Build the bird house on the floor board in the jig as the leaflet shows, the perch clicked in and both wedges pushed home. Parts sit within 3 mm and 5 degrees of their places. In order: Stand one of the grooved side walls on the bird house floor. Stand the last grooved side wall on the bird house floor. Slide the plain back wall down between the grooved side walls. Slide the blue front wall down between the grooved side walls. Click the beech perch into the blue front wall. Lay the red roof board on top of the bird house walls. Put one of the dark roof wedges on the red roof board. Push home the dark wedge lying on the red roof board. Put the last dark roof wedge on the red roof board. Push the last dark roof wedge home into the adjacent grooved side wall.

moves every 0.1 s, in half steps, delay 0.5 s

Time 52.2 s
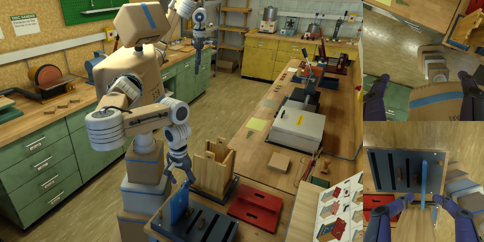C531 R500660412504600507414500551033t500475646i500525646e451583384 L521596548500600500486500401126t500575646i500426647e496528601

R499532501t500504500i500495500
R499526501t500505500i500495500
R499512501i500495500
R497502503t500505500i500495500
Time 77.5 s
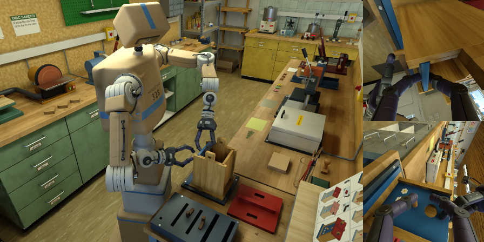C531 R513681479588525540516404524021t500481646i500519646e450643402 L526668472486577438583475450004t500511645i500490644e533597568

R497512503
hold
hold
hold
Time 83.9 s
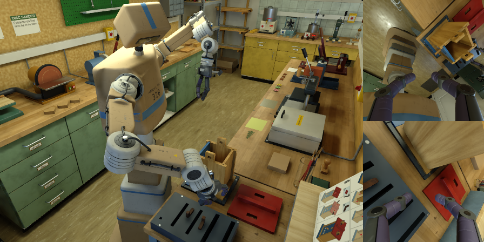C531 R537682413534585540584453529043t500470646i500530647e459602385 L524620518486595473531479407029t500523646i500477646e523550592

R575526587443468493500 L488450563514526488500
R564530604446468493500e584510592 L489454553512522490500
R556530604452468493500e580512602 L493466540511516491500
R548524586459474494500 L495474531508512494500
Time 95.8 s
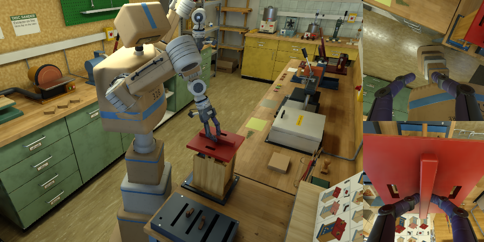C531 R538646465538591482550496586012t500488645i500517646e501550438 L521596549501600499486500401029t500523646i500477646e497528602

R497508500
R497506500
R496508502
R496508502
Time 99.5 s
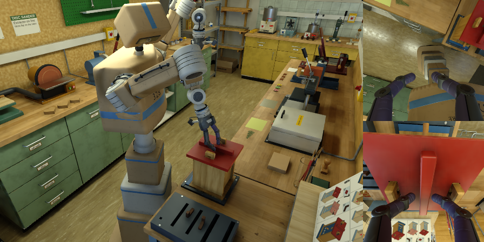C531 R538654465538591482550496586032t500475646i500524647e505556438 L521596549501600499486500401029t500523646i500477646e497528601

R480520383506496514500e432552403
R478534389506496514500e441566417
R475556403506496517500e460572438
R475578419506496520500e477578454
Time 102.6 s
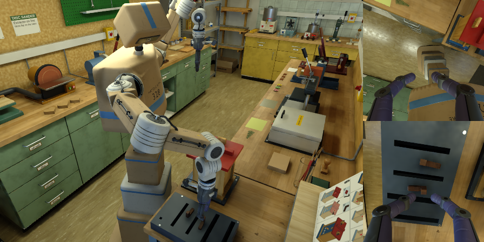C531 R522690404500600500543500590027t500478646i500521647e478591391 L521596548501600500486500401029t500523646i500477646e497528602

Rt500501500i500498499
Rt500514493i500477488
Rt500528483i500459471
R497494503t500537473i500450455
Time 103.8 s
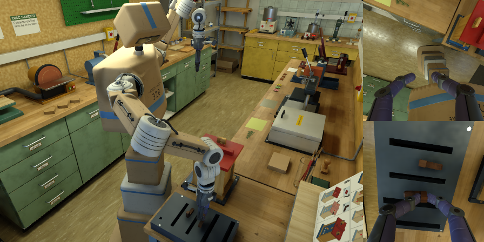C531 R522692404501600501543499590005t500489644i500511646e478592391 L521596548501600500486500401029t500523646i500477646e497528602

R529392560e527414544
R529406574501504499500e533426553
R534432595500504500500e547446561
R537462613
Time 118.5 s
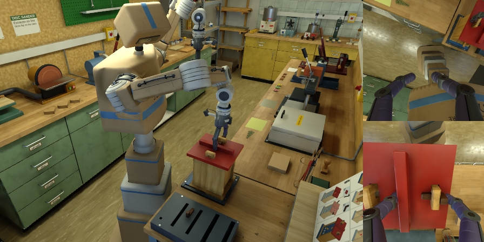C531 R544657474500600501553499585083t500447647i500547649e510566436 L521596548501600500486500401029t500523646i500477646e497528602

R496498502t500543493i500444481
hold
hold
hold
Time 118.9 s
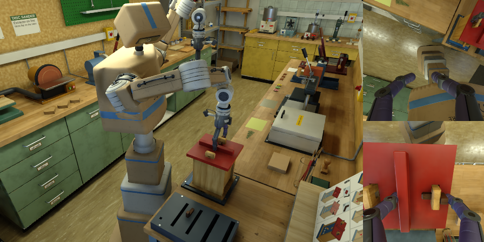C531 R544657473500600501553499585083t500448647i500547649e510566435 L521596549501600500486500401029t500523646i500477646e497528602

Rt500532498i500458491
Rt500509501i500487500
Rt500498500i500501500
Rt500496500i500503501
Rt500494499i500505500
Rt500493499i500509499
Rt500496499i500508498
Ri500504498
R499494499t500501500i500502498
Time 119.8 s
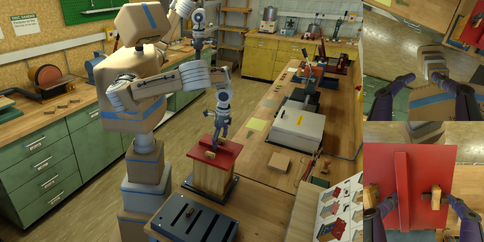C531 R544657473500600501553499585086t500446647i500549649e510566435 L521596548501600500486500401029t500523646i500477646e497528602

R497484500
R497472500
R497462500
R497456500
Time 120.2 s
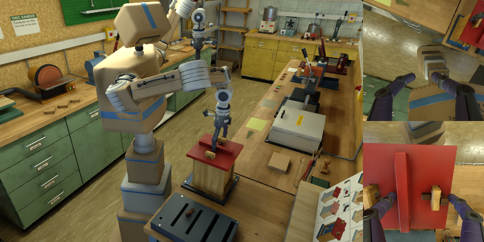C531 R543657474500600501553499585101t500439646i500557648e510567435 L521596549501600499486500401029t500523646i500477646e497528602

R497460500
R497470500
hold
hold
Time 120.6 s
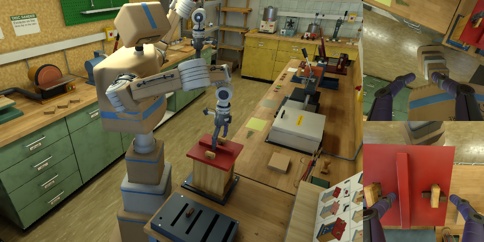C531 R544654473500600501553499585102t500440646i500559647e509565435 L521596549501600500486500401029t500523646i500477646e497528602

R497498500
hold
R494496497t500508500i500493500
R485494484t500513500i500488500e490492488
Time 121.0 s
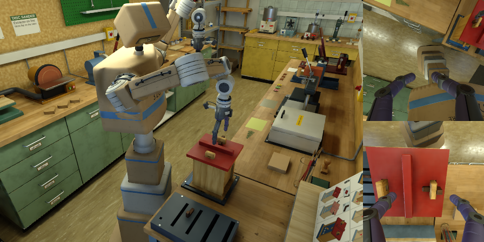C531 R544647473501600501553498585102t500440646i500559647e507561435 L521596549501600500486500401029t500523646i500477646e497528602

R477492463i500488500
R471496432t500507500i500488500
R466502405t500503500i500488500
R465510385500502500500t500503500i500488500
R466514378t500506500i500488500e449512417
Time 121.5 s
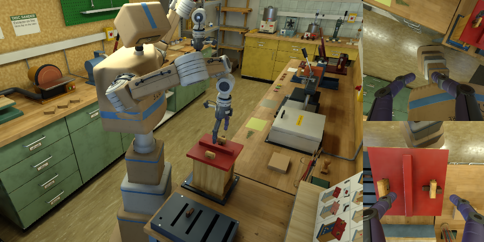C531 R543646473500600501553499585100t500441646i500558647e507561435 L521596549501600500486500401029t500523646i500477646e497528602

R469516375499502501500t500508500i500488500e445514424
R467516377499502501500t500509500i500494500e442518430
R466520378499504501500t500512500i500495500e443526435
R465524385t500512500i500496500e443526444
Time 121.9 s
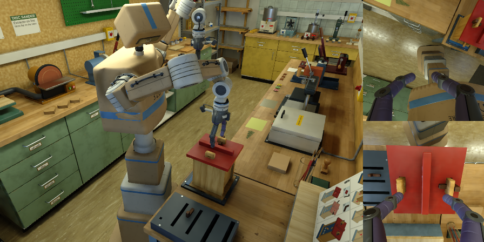C531 R538646460501600501553498585073t500453646i500543647e501560423 L521596549501600499486499401029t500523646i500477646e497528601

R454544400497504500500t500505499i500490498
R443566420497504500500t500517495i500471490
R436588454497506500500t500508498i500490497
R434600480t500500501i500507502e468574464
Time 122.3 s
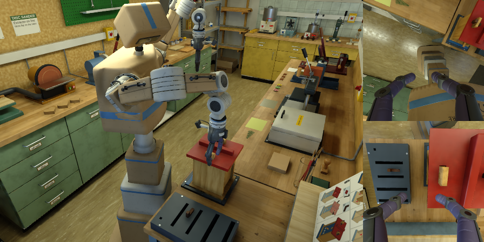C531 R532650434500600502554498584052t500461646i500530647e488563406 L521596548501600500486500401029t500523646i500477646e497528602

R438596497499504499500e468576470
R445588501499504499500e469568477
R458564501499504499500e481546488
R472538501e487528493
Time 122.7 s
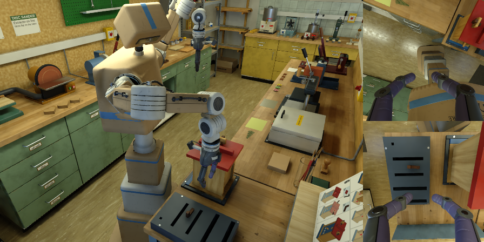C531 R523660413500600502556499583029t500473645i500519644e476571394 L521596548501600500486500401029t500523646i500477646e497528602

R486516503500502500500
R494504503
hold
hold
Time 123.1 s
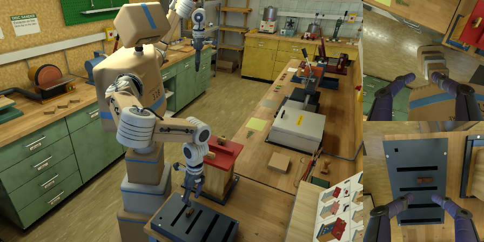C531 R510680410500600501559499581033t500474646i500524646e469586387 L521596548501600500486500401029t500523646i500477646e497529602

hold
hold
R499496504
R500496506
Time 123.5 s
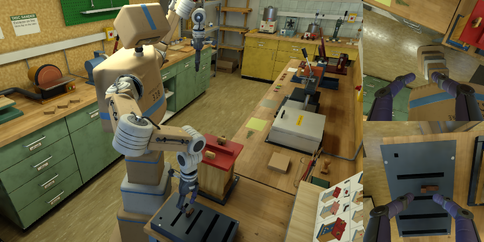C531 R507686410500600501560500580035t500474646i500525646e467589386 L521596548501600500486500401029t500523646i500477646e496529601

hold
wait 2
R497508503t500505500i500496500
R497520500500498500500
R497532500t500505500i500496500e503524500 Le501498496
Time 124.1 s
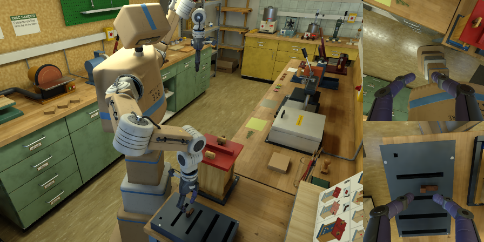C531 R507686410500600501560500580035t500474646i500525646e467589386 L521596548501600500486500401029t500523646i500477646e496529601

R497536500500498497500t500505500i500496500
R496532502500498497500t500505500i500496500
R496524502t500505500i500496500
R499512501500498500500t500505500i500496500
R499502501t500505500i500496500
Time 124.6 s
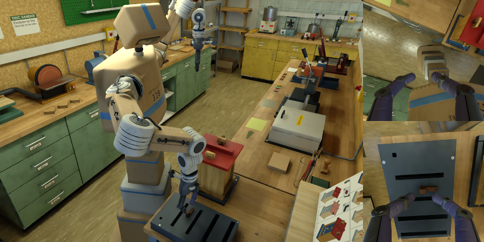C531 R507688410500600501560500580029t500477646i500523646e468590387 L521596548501600500486500401029t500523646i500477646e496529601

Rt500505500i500496500
Rt500505500i500496500
Rt500502500i500498500
Rt500514493i500479490
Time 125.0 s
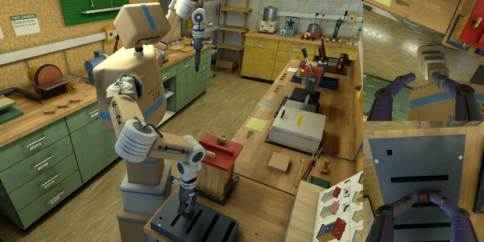C531 R507695410501600501559499581019t500483646i500519646e469594387 L521596548501600500486500401029t500523646i500477646e496529601

R497494503t500527483i500460474
R500478503t500536472i500450457
R502456504t500535474i500451459
R517428511501498499500t500534475i500450459
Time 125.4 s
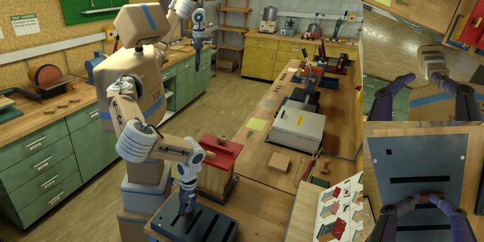C531 R507696410500600501558499581010t500489646i500516647e469595387 L521596548501600500486500401029t500523646i500477646e496529601

R535410519501496499500t500533476
R555396526501496499500
R562394530503494500500e546444524
R568390533503494500500e554430534
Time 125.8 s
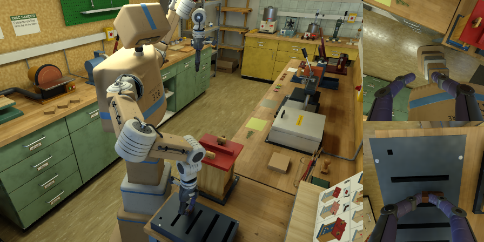C531 R507693410501600501558499581005t500492644i500514645e468594387 L521596548501600500486500401029t500523646i500477646e496529601

R564392537503494500500e548418539
R544406555503494500500e540430540
R520420576503494497500e528434540
R488454590e521454530
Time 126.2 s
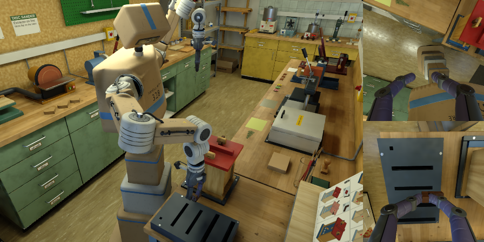C531 R515675413502600502556497583005t500492644i500514645e470588387 L521596548501600500486500401029t500523646i500477646e496529601

R465488590e519478521
R471512572
R492522547
R502516524
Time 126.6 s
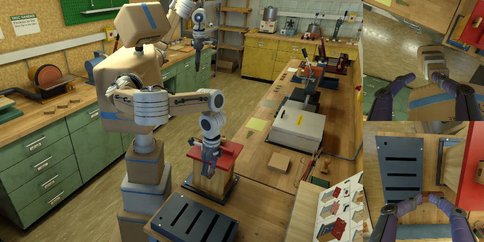C531 R527655423503600505552495585005t500492644i500514645e479573395 L521596548501600500486500401029t500523646i500477646e497528602

hold
hold
hold
hold
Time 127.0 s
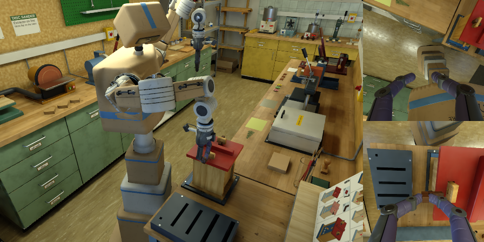C531 R523653438504600504551494586005t500492644i500514645e483566400 L521596548501600500486500401029t500523646i500477646e497528601

R497498503
R499502504t500533477i500450458
R499506504501500499500
R500504506
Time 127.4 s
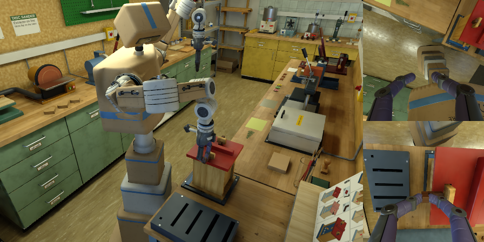C531 R523655440503600505551494586005t500492644i500514645e485567401 L521596548501600500486500401029t500523646i500477646e497528601

R502500510
R503498511
R503496511
R500496508
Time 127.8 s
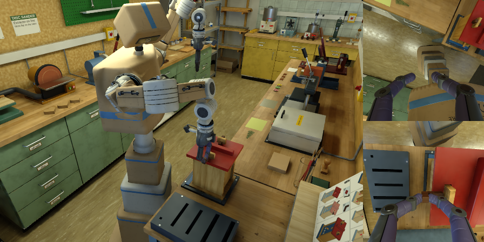C531 R523655440503600505551494586005t500492644i500514645e485568401 L521596548501600500486500401029t500523646i500477646e497528602

hold
hold
hold
hold
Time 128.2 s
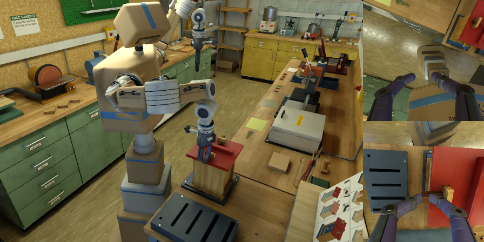C531 R524656442504600506551493586005t500492644i500514645e486568401 L521596548501600500486500401029t500523646i500477646e497528602

Rt500518490i500469483
Rt500501500i500499500
Rt500498500i500502500
Rt500498500i500503500
Rt500499499
hold
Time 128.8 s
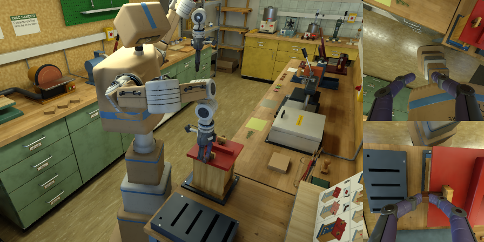C531 R525656442504600506551493586005t500492644i500514645e487568402 L521596548501600500486500401029t500523646i500477646e497528602

hold
Ri500498500
hold
Rt500501500
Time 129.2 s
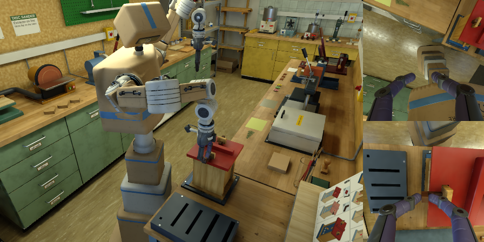C531 R524656442504600506551493586012t500488645i500517646e487568402 L521596548501600500486500401029t500523646i500477646e497528602

hold
R497488503
R497472503t500502499
R502460510
R509456519499498501500
R518466533496498504500t500497501
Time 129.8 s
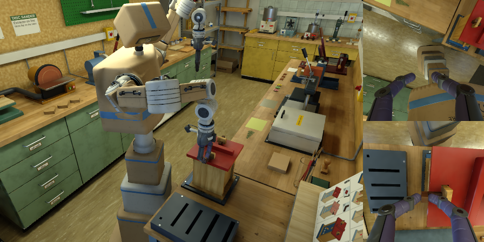C531 R524656442504600506551493586011t500488645i500516646e487568402 L521596548501600500486500401029t500523646i500477646e497528602

R527480550493500504500t500495501i500501500
R529494554494500503500t500494502e547482561
R524498547496500502500e539488552
R514496529497500500500i500501501
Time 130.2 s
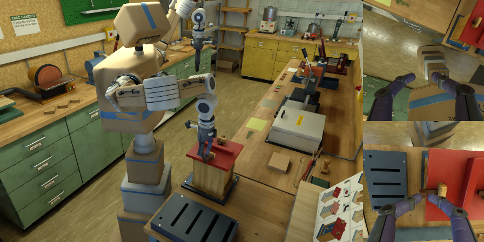C531 R525650443504600506551493586009t500489644i500515646e486566402 L521596548501600500486500401029t500523646i500477646e497528602

R503496514
Rt500499500
R497498500500500500500
hold
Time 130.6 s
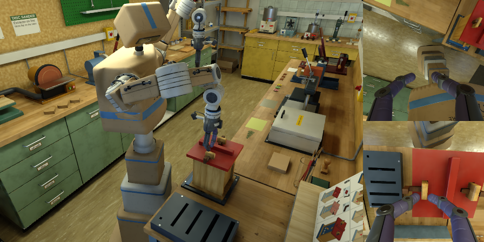C531 R531648452501600502551498586015t500484645i500516646e494561412 L521596549501600500486500401029t500523646i500477646e497528601

R499498501
Rt500488500i500512499
Rt500476500i500524499
Rt500466500i500534500
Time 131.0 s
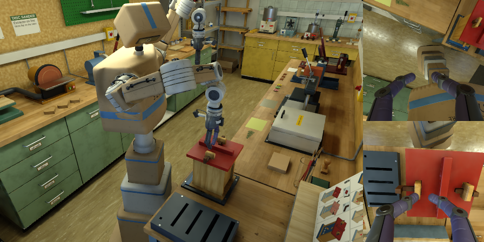C531 R532647455501600501551498586017t500483646i500517647e497560416 L521596548501600500486500401029t500523646i500477646e497528602

Rt500463500i500539500
Rt500465500i500538500
hold
hold
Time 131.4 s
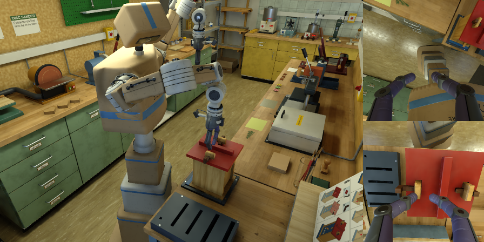C531 R532647455500600501551499586028t500477646i500521647e497561416 L521596548501600500486500401029t500523646i500477646e497528602

Rt500497499i500503499
hold
hold
R497508500
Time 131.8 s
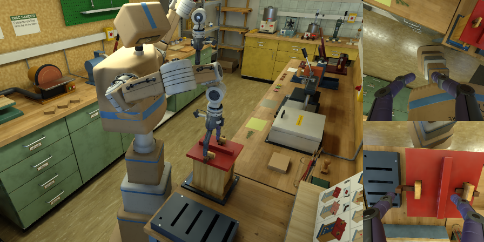C531 R532647455500600501551499586119t500431647i500567648e497561416 L521596548501600500486500401029t500523646i500477646e497528602

R499520499
R497532497
R497534497
R497532500
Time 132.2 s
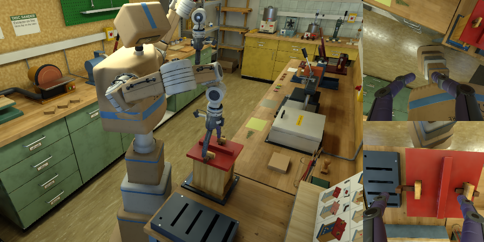C531 R532647455501600501551499586126t500425646i500574647e497561416 L521596548501600500486500401029t500523646i500477646e497528602

R499522501
R497512503
hold
hold
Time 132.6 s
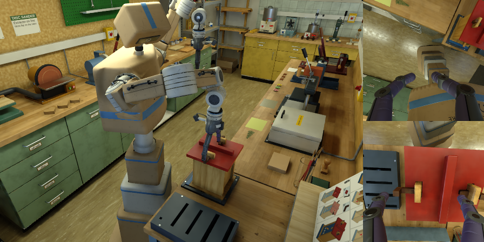C531 R532653454500600501551499586126t500425646i500574646e498563416 L521596548501600500486500401029t500523646i500477646e497528602

hold
R497498500t500512500i500488500
R497498500500502500500t500513500
Rt500512500i500489500
